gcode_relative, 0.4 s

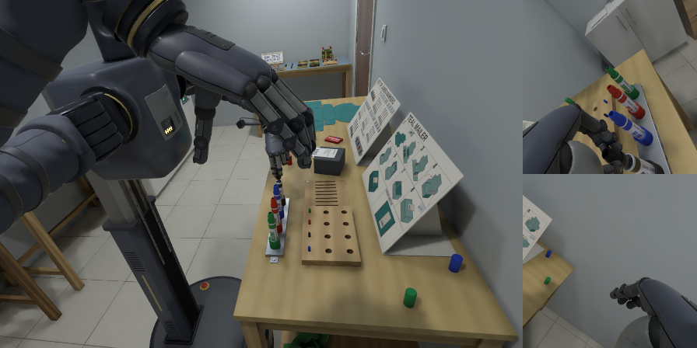R 410 -380 519, 0 0 -100, 100 0 0, 96, tips 15 -12 123, 21 106 124, 4 106 125, -13 107 122, -28 104 102. L 362 171 155, 8 -6 -100, -22 97 -7, 9, tips 15 -34 124, 24 -57 126, 6 -61 126, -10 -43 56, -22 -41 51. Base. Camera 475 -653 657, -17 84 -52, 98 12 -13

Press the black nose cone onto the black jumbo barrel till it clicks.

T2 G91 G1 X0.1 Y-1.2 Z-3.3 A-1.8 B1.7 C0.5 S0.0
